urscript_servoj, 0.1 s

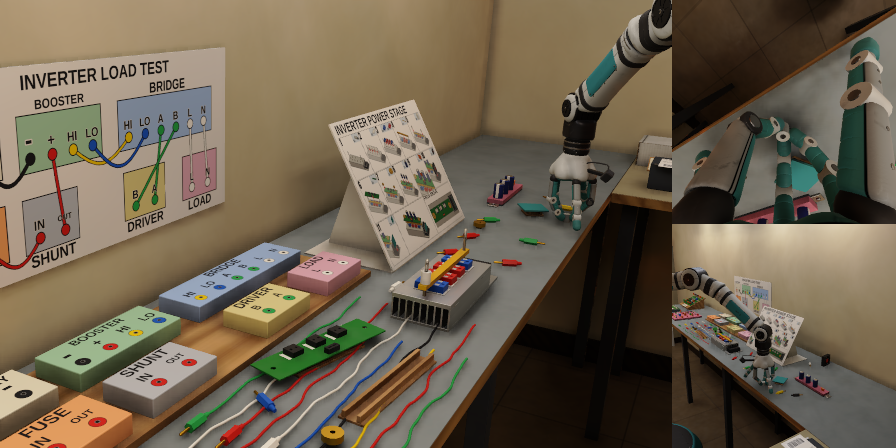R joints 54 70 59 0 51 -58, 465 -552 19, 0 0 -100, 100 8 0, 11, tips 0 -13 146, 103 -33 138, 7 10 146, -8 12 146, -102 -33 138. Torso joints 745. Base. Camera 168 1255 523, 43 -85 -30, -89 -46 5
servoj([0.9385, 1.2190, 1.0344, -0.0005, 0.8874, -1.0171])
rq_move(238)
set_thumb([0.000, -0.013, 0.146])
set_index([0.103, -0.033, 0.138])
set_middle([0.007, 0.010, 0.146])
set_ring([-0.008, 0.012, 0.146])
set_little([-0.102, -0.033, 0.138])
set_torso([0.745])
set_base([0.000, 0.000, 0.0000])

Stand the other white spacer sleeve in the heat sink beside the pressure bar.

servoj([0.9374, 1.2066, 1.0457, -0.0005, 0.8883, -1.0159])
rq_move(255)
set_thumb([0.000, -0.005, 0.141])
set_index([0.100, -0.032, 0.140])
set_middle([0.003, 0.005, 0.142])
set_ring([-0.004, 0.006, 0.143])
set_little([-0.099, -0.032, 0.141])
set_base([0.000, 0.000, -0.0001])
